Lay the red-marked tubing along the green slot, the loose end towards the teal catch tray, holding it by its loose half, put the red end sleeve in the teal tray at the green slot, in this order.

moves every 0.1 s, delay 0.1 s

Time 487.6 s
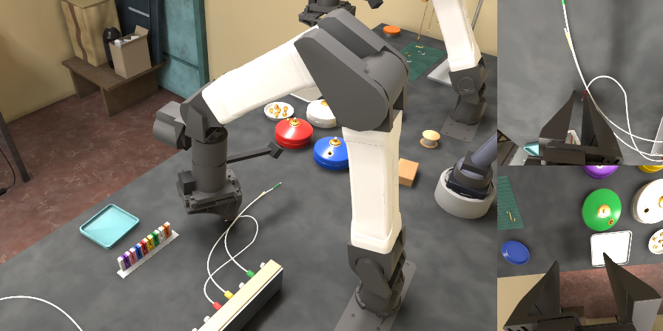C541 R564628520500600498445498417075 L495655394498600493535495407017

hold
hold
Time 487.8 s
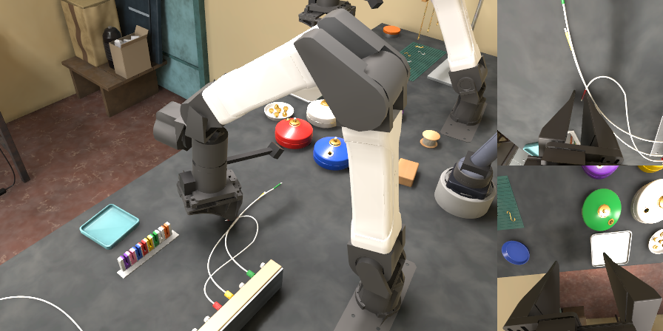C541 R564628520500600498445498417075 L495655394498600493535495407017

hold
L503499500
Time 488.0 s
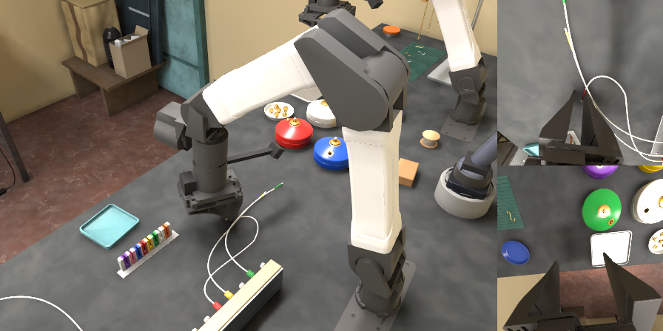C541 R564628520500600498445498417075 L495655394498600493535494406017

hold
L503500501
L505501503500503497500
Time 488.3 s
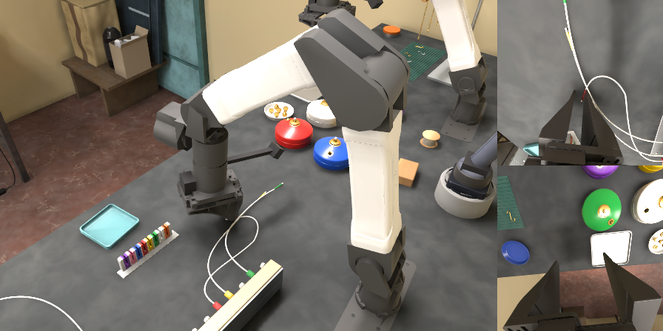C541 R564628520500600498445498417075 L495655394498600493535494406017

L506503505500504494500
L507504506500504492500
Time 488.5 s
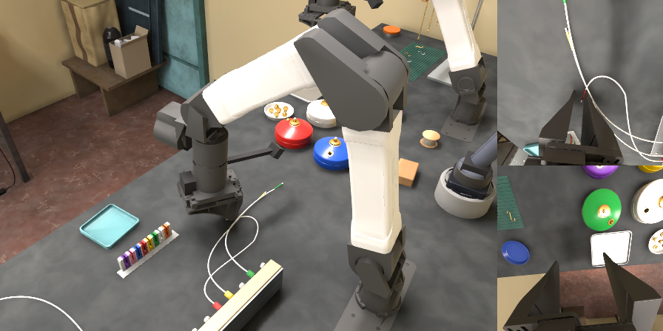C541 R564628520500600498445498417075 L495655394498600493535494406017

L508505506500504491483
L507504507
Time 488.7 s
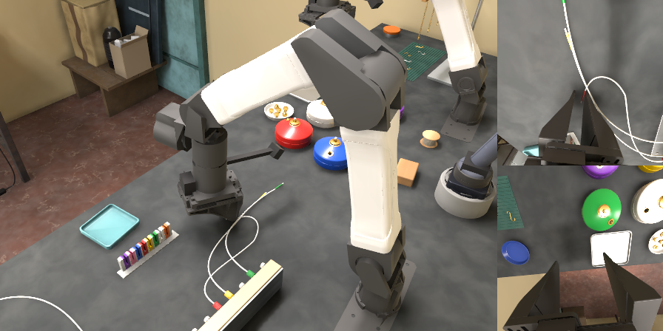C541 R564628520500600498445498417075 L496655394500600492534493406013

hold
hold
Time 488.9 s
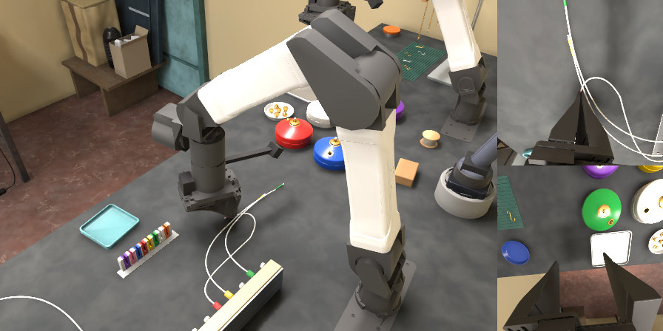C541 R564628520500600498445498417075 L496655394502600492533492406001

hold
hold
hold
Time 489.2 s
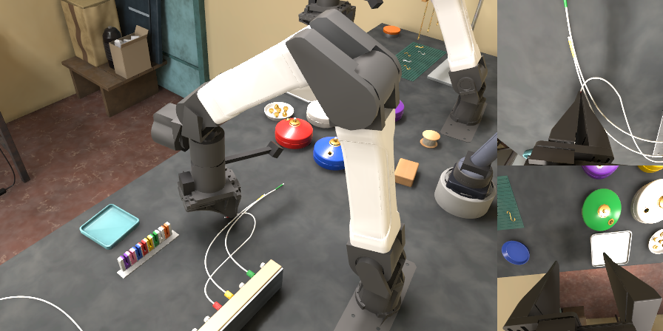C541 R564628520500600498445498417075 L496655394502600493533492406001

hold
hold
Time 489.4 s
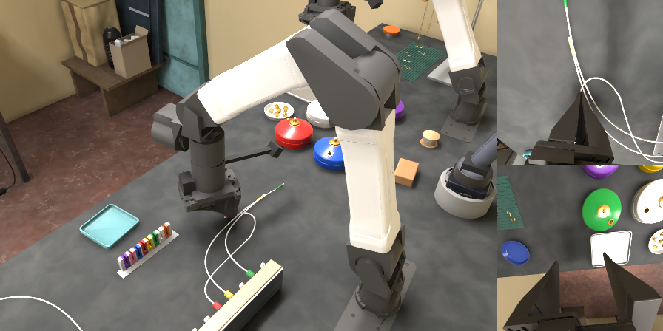C541 R564628520500600498445498417075 L496655394502600493533492406001

L495502502501500496500
L485500499501499496500
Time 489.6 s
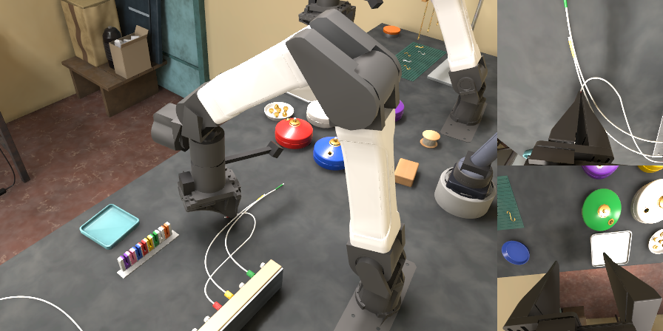C541 R564628520500600498445498417075 L496655394502600493533492406001

L474500499501498497500
L465501501
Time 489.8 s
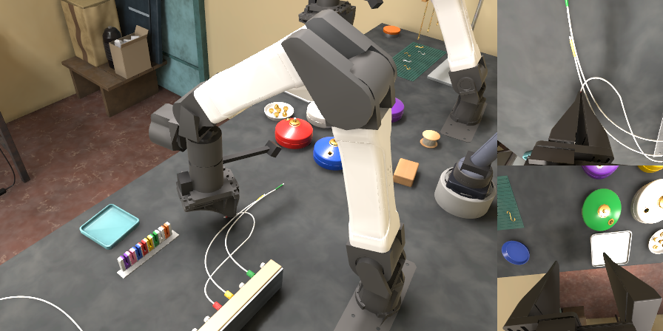C541 R564628520500600498445498417075 L495655394504600492534491406001

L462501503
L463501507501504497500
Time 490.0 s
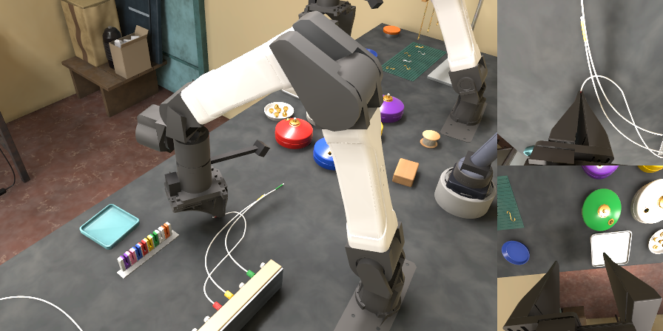C541 R564628520500600498445498417075 L489655394503600493536492407001

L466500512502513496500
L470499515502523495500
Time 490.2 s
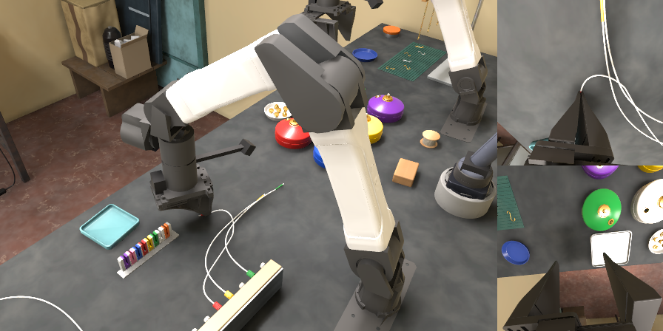C541 R564628520500600498445498417075 L482655396503600494535493407001

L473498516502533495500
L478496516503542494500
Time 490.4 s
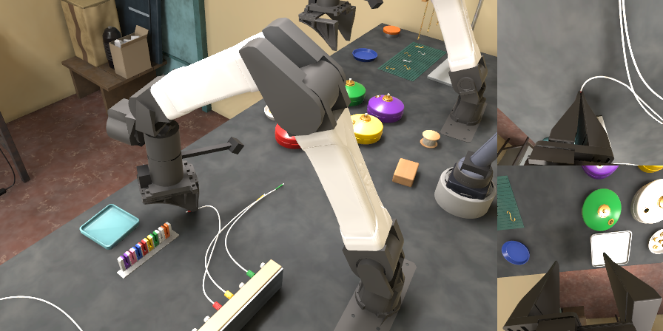C541 R564628520500600498445498417075 L476655399502600494527494404001

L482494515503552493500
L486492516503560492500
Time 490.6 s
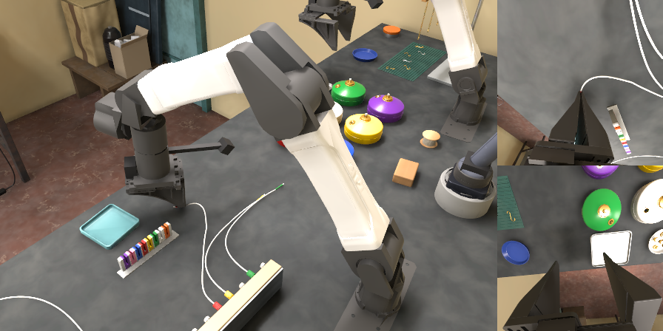C541 R564628520500600498445498417075 L470654401500600495511495401001

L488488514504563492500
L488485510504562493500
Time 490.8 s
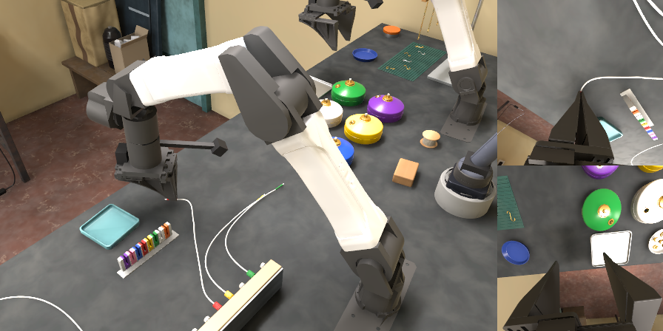C541 R564628520500600498445498417075 L466652404500600496485496401001

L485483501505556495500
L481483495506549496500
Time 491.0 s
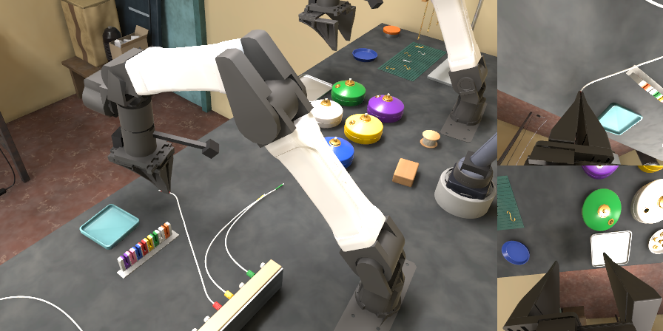C541 R564628520500600498445498417075 L464649405500600497459497409001

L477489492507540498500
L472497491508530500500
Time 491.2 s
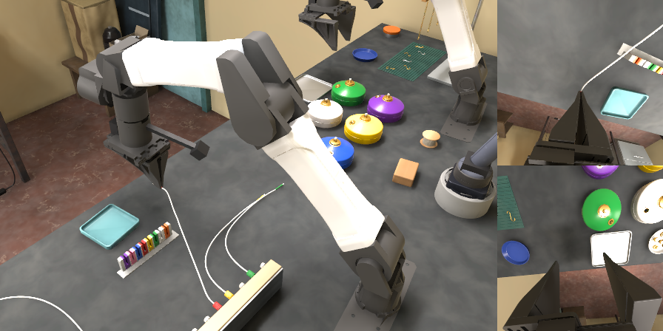C541 R564628520500600498445498417075 L461646404500600498440498420001

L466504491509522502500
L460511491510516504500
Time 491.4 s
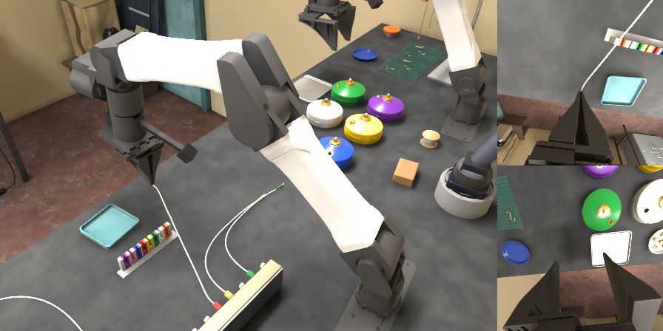C541 R564628520500600498445498417075 L457644402499600500430499428001

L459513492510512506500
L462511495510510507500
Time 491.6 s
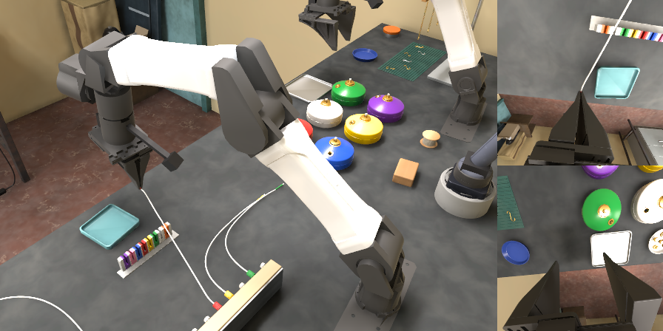C541 R564628520500600498445498417075 L453644399499600502426500433001

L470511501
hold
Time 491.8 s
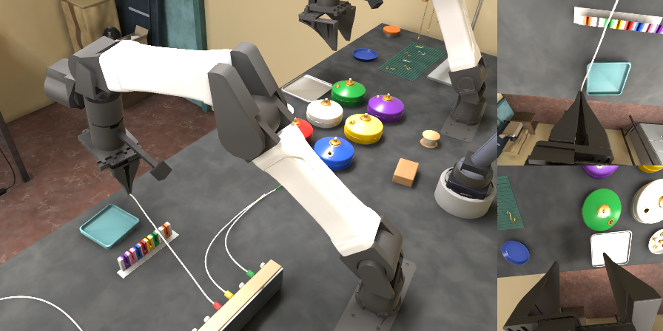C541 R564628520500600498445498417075 L449645397496600505424500435001

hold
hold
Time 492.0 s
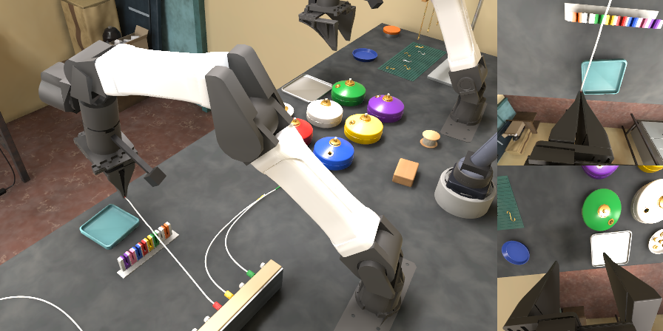C541 R564628520500600498445498417075 L447645396495600506423500436001

hold
L497502511504504503500
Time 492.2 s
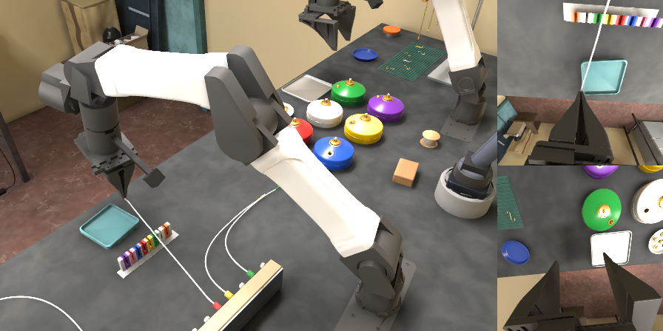C541 R564628520500600498445498417075 L446644396493600507422499437001

L504499513504505502500
L508511512502505497500
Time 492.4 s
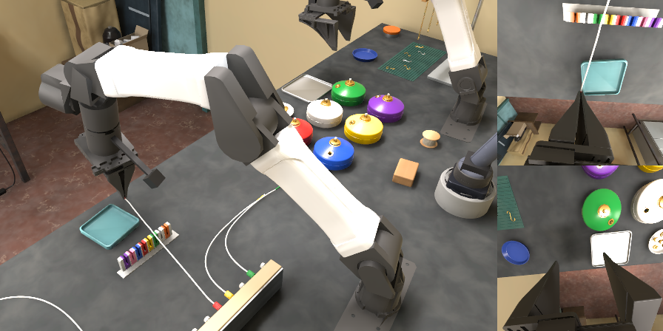C541 R564628520500600498445498417075 L445644397492599508422499438001

L508517511501505494500
L502508512503504498500
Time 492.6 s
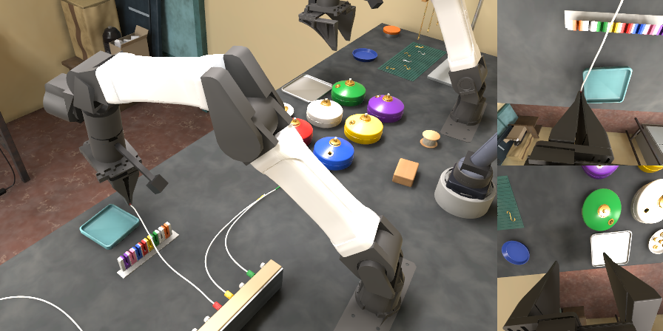C541 R564628520500600498445498417075 L447646397495600507421500438001

L496498512505504503500
L496502509505503503500
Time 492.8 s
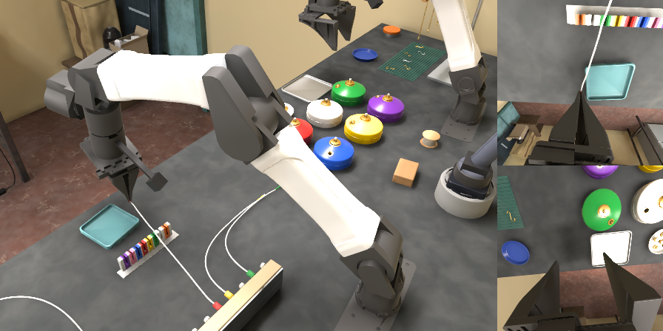C541 R564628520500600498445498417075 L447646398495600508421500439001

L497507507
L496510505504502502500
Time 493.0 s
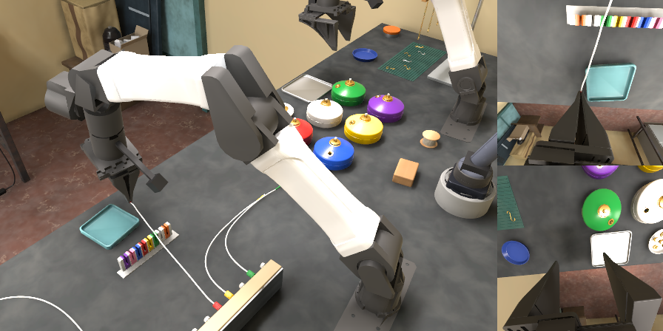C541 R564628520500600498445498417075 L447646399494599508420500439001

L495508503
L495504503504501503500
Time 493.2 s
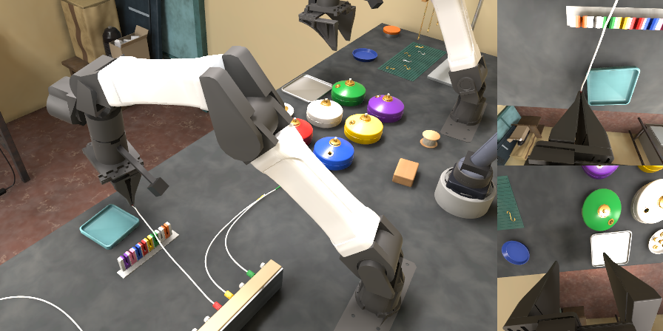C541 R564628520500600498445498417075 L447648399494599509420501440001

hold
L494497505
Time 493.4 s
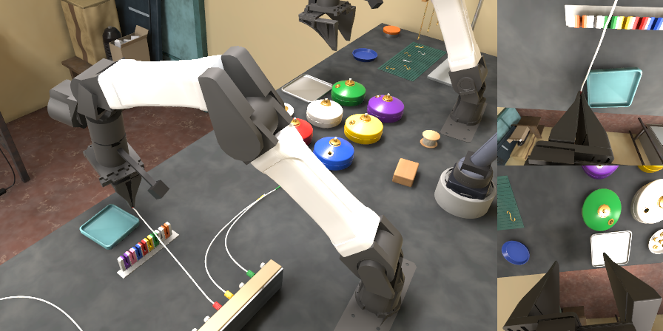C541 R564628520500600498445498417075 L447650398495600508420501439001

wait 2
L490488504505499506500
L489487502506497506500
L487486501506495507500
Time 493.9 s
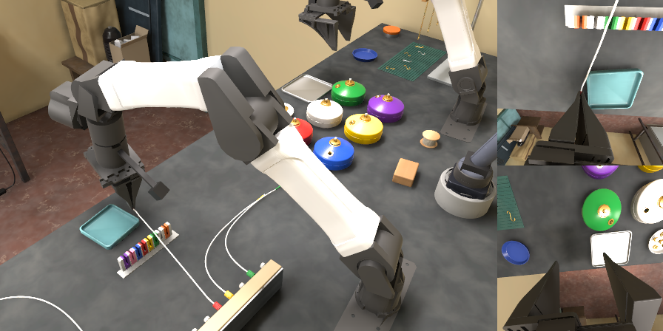C541 R564628520500600498445498417075 L448651398496600508421501439001

L485486501507494508500
hold
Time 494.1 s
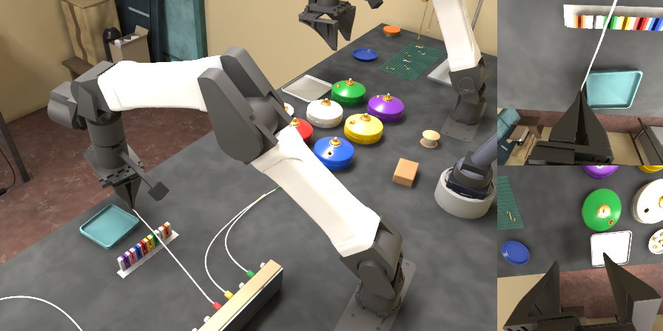C541 R564628520500600498445498417075 L447651397495600508421501439001

L488485505
hold
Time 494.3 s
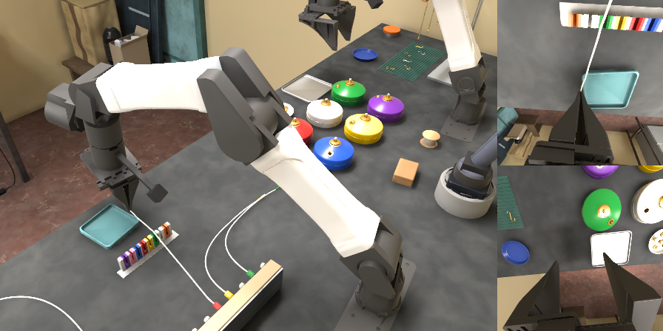C541 R564628520500600498445498417075 L446651396494599509422501437001

hold
L495486503507495506500
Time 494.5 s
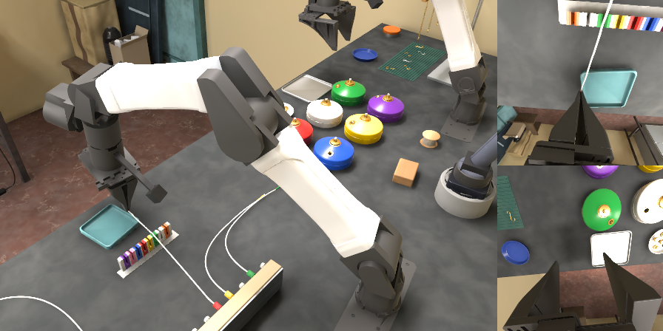C541 R564628520500600498445498417075 L446651396493599509423500436001

L498485499509492508500
L498486495511489509500
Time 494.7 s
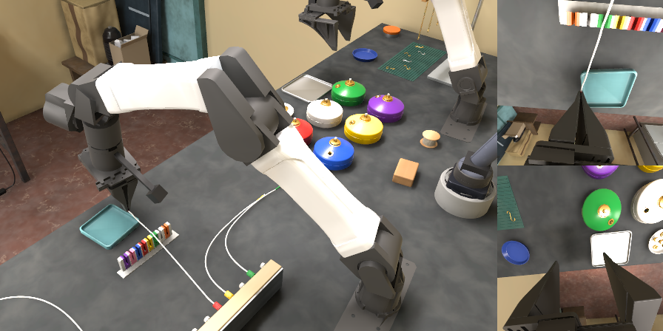C541 R564628520500600498445498417075 L446651396492599510423500436001

L495487492511487509500
L489488492511487510500
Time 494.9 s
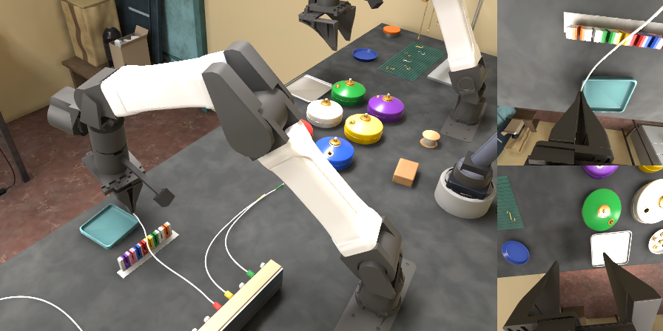C541 R564628520500600498445498417075 L448651395490599512426501433001

L484488494509488510500
L484487495507489509500
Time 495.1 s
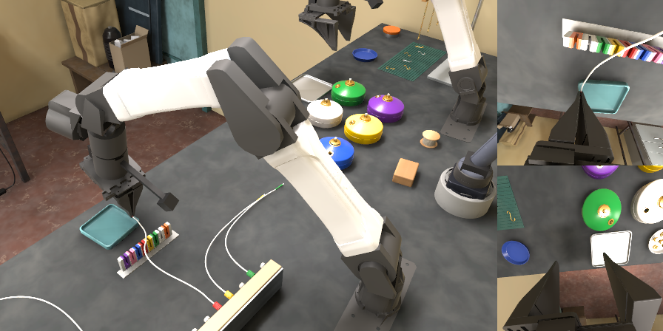C541 R564628520500600498445498417075 L447651392487598514430501429001

L485486496505491508500
L489486498504493507500
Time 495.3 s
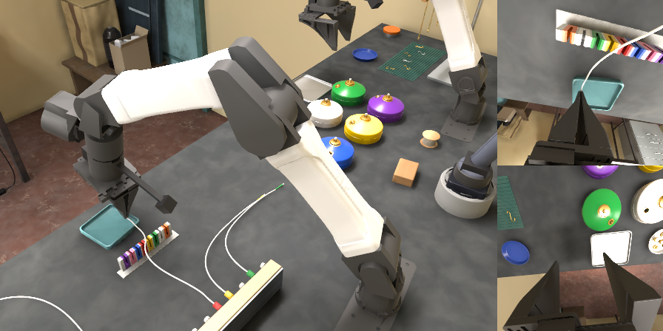C541 R564628520500600498445498417075 L446651391484598515433500426001

L493488498
hold
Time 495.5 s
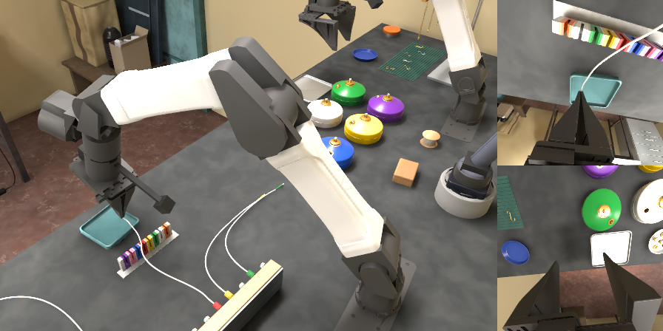C541 R564628520500600498445498417075 L444651391482597515435500424001

hold
L499491502498501499500
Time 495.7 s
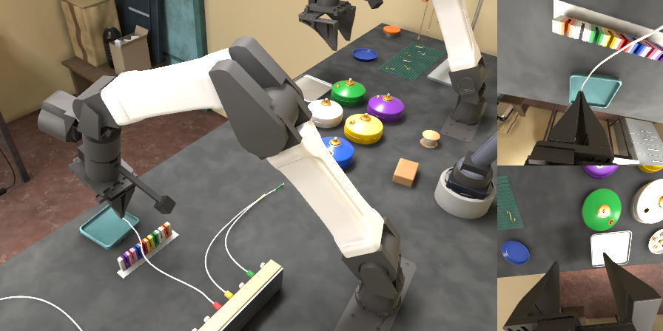C541 R564628520500600498445498417075 L444651391482597515435500424001

L502493504494505494500
L503491507492508491500
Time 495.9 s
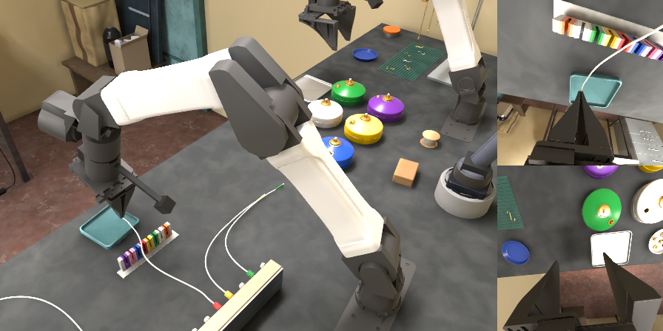C541 R564628520500600498445498417075 L444651391482597515435500424001

L504493508491510490500
L513500509490514489500
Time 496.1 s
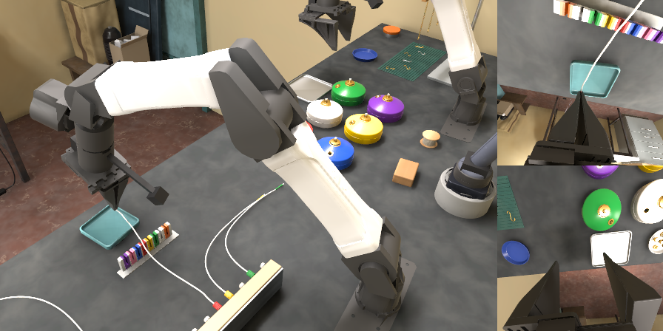C541 R564628520500600498445498417075 L442647393483598514434499425001

L515504512491516490500
L511504514493515493500
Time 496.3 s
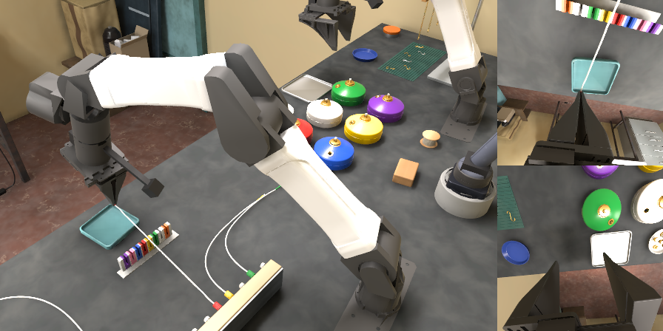C541 R564628520500600498445498417075 L444647393490599510430500428001

L505503513496512497500
L497502512499508502500
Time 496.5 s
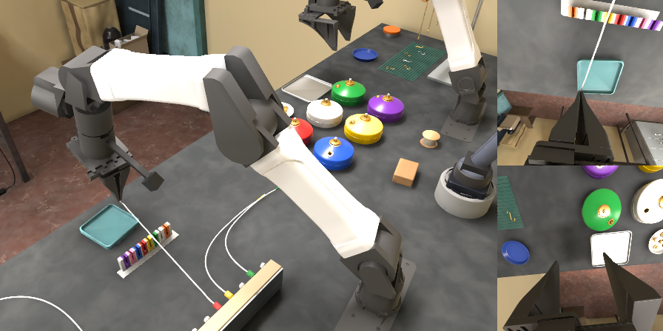C541 R564628520500600498445498417075 L447647395496600507426501433001

L491501512502505507500
L489504512503504508500
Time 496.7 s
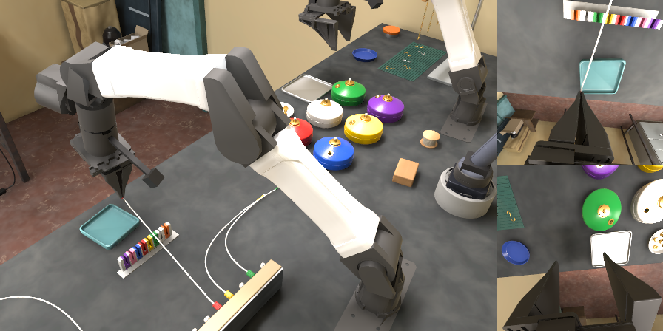C541 R564628520500600498445498417075 L447645395496600506424501435001

L492509510503503506500
L494504508502503505500
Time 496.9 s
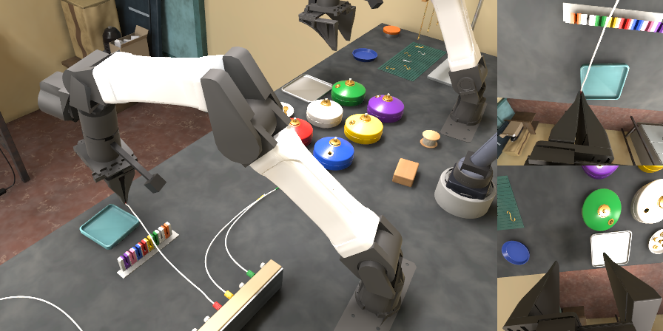C541 R564628520500600498445498417075 L446648396494600507424500435001

hold
hold
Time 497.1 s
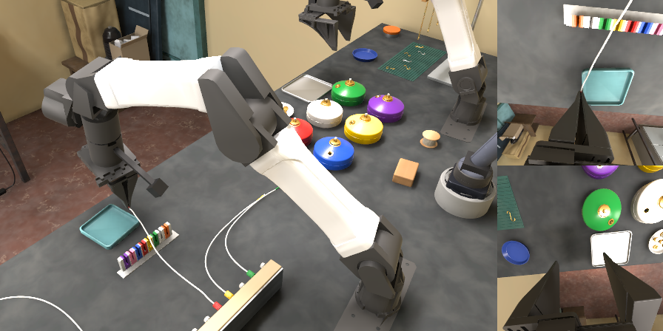C541 R564628520500600498445498417075 L447649397494600507424500435001

hold
L497491509503504504500
L500490513505505503500
L500491514505506503500
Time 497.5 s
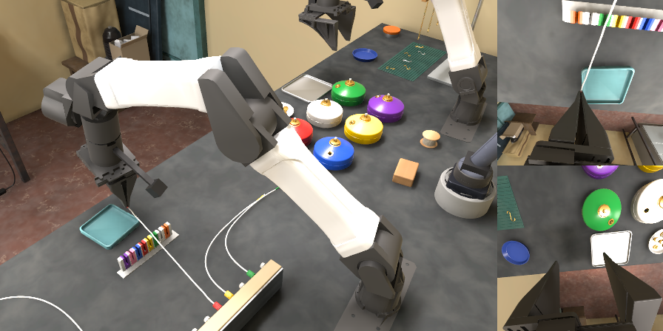C541 R564628520500600498445498417075 L446649397493599507423500436001

L499491515506506504500
L499492514
